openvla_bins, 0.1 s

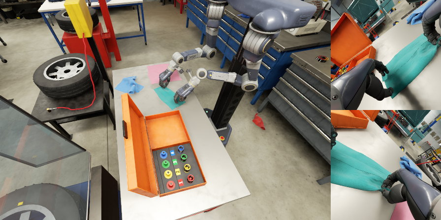R -2 -190 1194, 1 64 77, -90 34 -27, 0, tips 16 44 122, 23 57 125, 6 56 124, -10 43 56, -22 41 51. L 106 -72 1073, -8 67 74, 89 -29 36, 42, tips 14 -18 124, 24 -76 125, 6 -75 125, -10 -40 66, -21 -39 60. Base. Camera 817, -1 -63 -77

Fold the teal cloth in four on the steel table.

128 128 128 128 128 128 0 128 128 128 128 128 128 128 128 128 128 128 128 128 128 128 128 129 130 128 128 128 130 129 130 128 128 126 128 128 126 128 128 128 128 128 128 128 128 128 128
